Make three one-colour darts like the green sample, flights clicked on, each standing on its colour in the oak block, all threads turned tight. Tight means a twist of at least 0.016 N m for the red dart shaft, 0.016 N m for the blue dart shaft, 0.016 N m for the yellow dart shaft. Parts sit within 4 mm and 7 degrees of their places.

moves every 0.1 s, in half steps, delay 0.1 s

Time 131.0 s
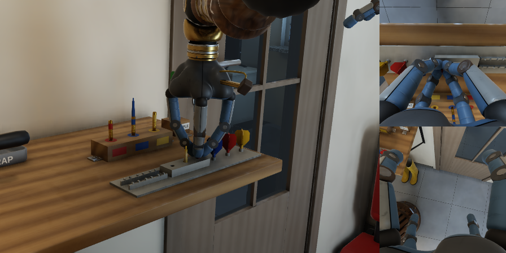C517 R609529533449577538585541533195t500390679i609500679m500609679r391500679e643500404 L505581487500600500500500400000t500508678i511500679m500489679r491500679e522496384

L498480498500496500500r529500479
L494470500500486500500
L484464502500468500500
L472464506500444500500
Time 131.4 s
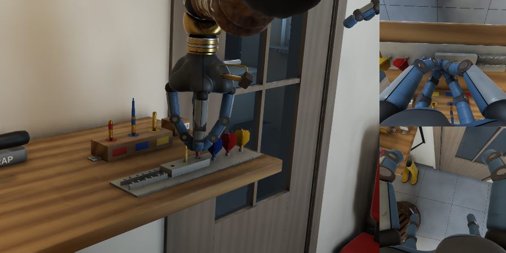C517 R609529533449577538585541533195t500390679i609500679m500609679r391500679e643500404 L505577487500600500505500400000t500508678i510500679m501489679r491500679e522496384

L464464510500426500500
L458464509500414500500
L454466509500410500500
L452468511500408500500e474488524
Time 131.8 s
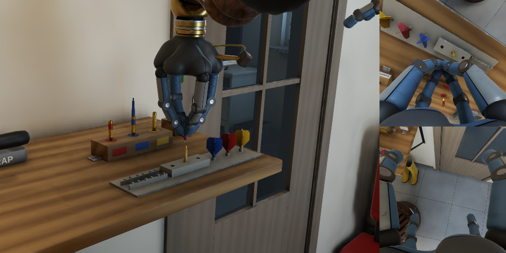C517 R609529533449577538585541533195t500390679i609500679m500609679r391500679e643500404 L497570489500600500555500416000t500508678i510500679m501489679r491500679e520495387

L454472511500408500500
L450476509500408500500
L448480511500410500500
L448480511500410500500
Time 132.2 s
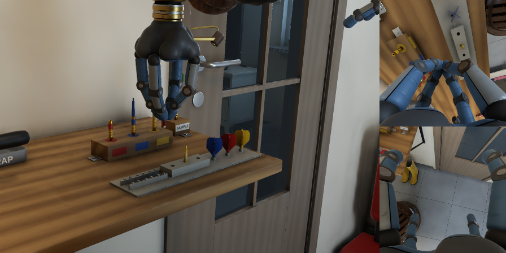C517 R609529533449577538585540533195t500390679i609500679m500609679r391500679e643499404 L485563492500600500598500480000t500508678i510500679m501489679r491500679e515492393

L448480511500408502500
L450482511500408502500
L450484513502408500500
L448492511502408500500
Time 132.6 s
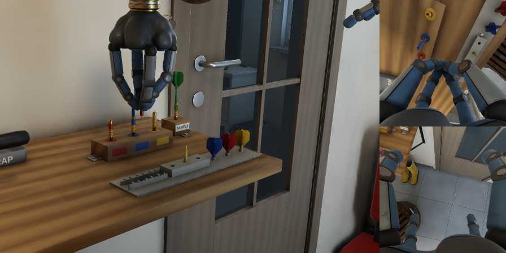C517 R609529533449577538585540533195t500390679i609500679m500609679r391500679e643499404 L475560495500600499592500540000t500508678i510500679m501489679r491500679e512490398

L448498511500410502500
L450502511500414502500
L460504509500428502500
L472502506500450502500t500482488i472499480m499530479e484486518
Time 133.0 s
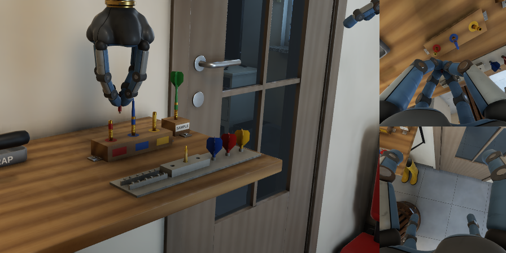C517 R609529533449577538585540533195t500390679i609500679m500609679r391500679e643499404 L463559498500600500545500589000t500508678i510500679m501489679r491500679e509486404

L484500502502472502500
L492498498502488500500
hold
L502498498
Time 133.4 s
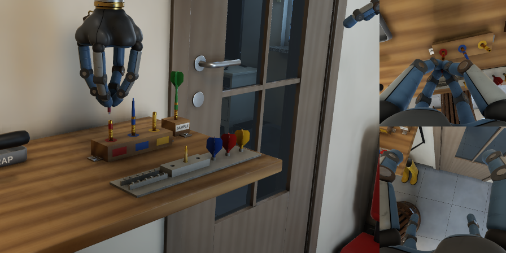C517 R609529533449577538585540533195t500390679i609500679m500609679r391500679e643499404 L459560499500600500521500598000t500508678i510500679m500489679r491500679e507485406

hold
hold
L500502500
L500508500
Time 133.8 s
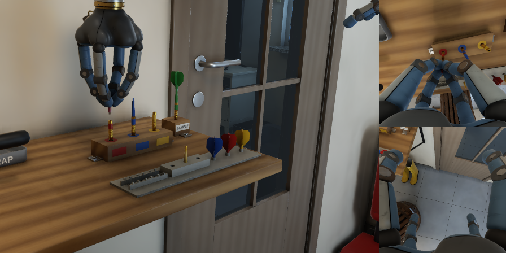C517 R609529533449577538585540533195t500390679i609500679m500609679r391500679e643499404 L459560499500600500521500598000t500508678i510500679m500489679r491500679e507485406

L502512500
L502514498500500502500
L500512498
L500508498
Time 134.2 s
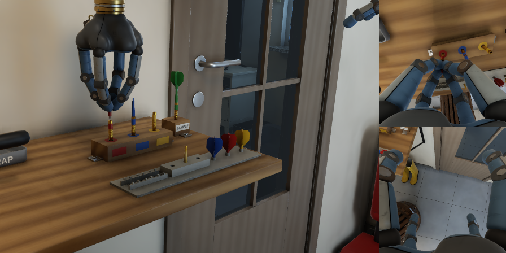C517 R609529533449577538585540533195t500390679i609500679m500609679r391500679e643499404 L459563500500600500521500598000t500508678i510500679m500489679r491500679e507484407

L502504498
L502506496500508500500
L502506496500542500500
L500506496500580500500
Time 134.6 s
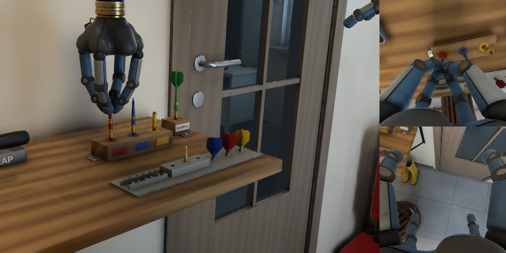C517 R609529533449577538585541533195t500390679i609500679m500609679r391500679e643499404 L459564500500600500527500596000t500508678i510500679m500489679r491500679e507484407

L500506496500598500500
L500506498500600500500
L500506498500600500500
L498506496500602500500
